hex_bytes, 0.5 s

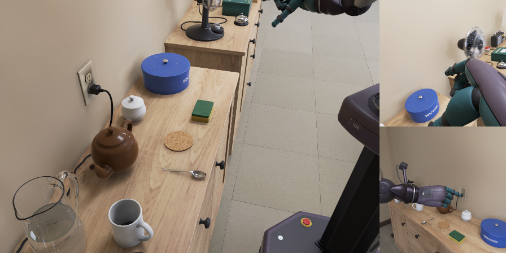R 245 366 991, -83 55 7, -13 -30 94, 71, tips 15 -12 123, 16 105 124, 6 43 76, -10 40 69, -22 39 61. Camera 750, 0 64 77, 100 0 0

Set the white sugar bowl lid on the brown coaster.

86A7A9AF39EE8068C6A428059518108006C280F800800800800800800800800800
